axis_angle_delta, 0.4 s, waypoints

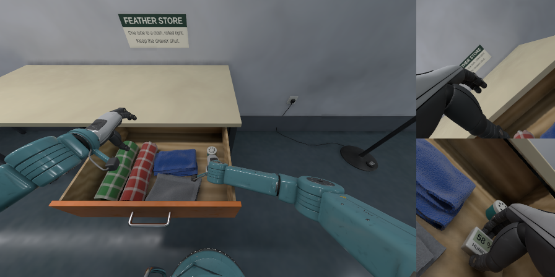R 525 -15 639, 4 0 -100, 100 0 4, 40, tips 15 17 125, 21 72 125, 4 72 125. L 502 263 936, 48 -2 -87, -87 5 -49, 90, tips 15 6 124, 21 -99 125, 4 -99 125. Base. Head 0 49. Camera 184 0 1269, 66 0 -75, 0 -100 0

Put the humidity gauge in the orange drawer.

right position: 0.0 0.0 -0.1; gripper: 4.5; thumb: 0.0 -0.2 0.0; index: 0.0 0.3 0.0; middle: 0.0 0.3 0.0
left position: 0.0 0.0 0.0; thumb: 0.0 0.0 0.0; index: 0.0 0.0 0.0; middle: 0.0 0.0 0.0
base: 0.0 0.0 0.0
